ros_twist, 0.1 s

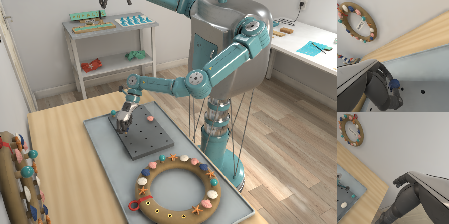R 489 -170 535, 0 0 -100, 100 0 0, 96, tips 15 -12 123, 21 106 124, 4 106 125. L 590 106 61, 1 1 -100, -74 -67 -2, 15, tips 17 -25 107, 17 -66 108, 6 -44 66. Base. Camera 838 1033 820, -37 -73 -57, -89 45 0

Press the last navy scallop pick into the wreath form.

right_twist: {linear: {x: 0.000, y: 0.000, z: 0.000}, angular: {x: 0.00, y: 0.00, z: 0.00}}
right_gripper: {position: 0.096}
right_thumb: {thumb_x: 0.000, thumb_y: 0.000, thumb_z: 0.000}
right_index: {index_x: 0.000, index_y: 0.000, index_z: 0.000}
right_middle: {middle_x: 0.000, middle_y: 0.000, middle_z: 0.000}
left_twist: {linear: {x: 0.000, y: 0.000, z: 0.000}, angular: {x: 0.00, y: 0.00, z: 0.00}}
left_gripper: {position: 0.013}
left_thumb: {thumb_x: 0.000, thumb_y: 0.000, thumb_z: 0.000}
left_index: {index_x: 0.000, index_y: 0.000, index_z: 0.000}
left_middle: {middle_x: 0.000, middle_y: 0.000, middle_z: 0.000}
cmd_vel: {linear: {x: 0.000, y: 0.000}, angular: {z: 0.00}}
